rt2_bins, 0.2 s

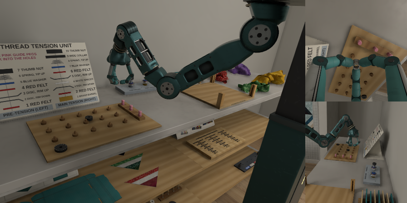R 534 229 125, -1 0 -100, -99 13 1, 15, tips 0 -16 136, 14 8 136, -13 7 137. Base. Camera -267 725 431, 69 -62 -37, -63 -77 9

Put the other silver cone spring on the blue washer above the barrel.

0 153 99 128 128 127 116 254 128 128 128 128 128 128 128 128 128 128 128 128
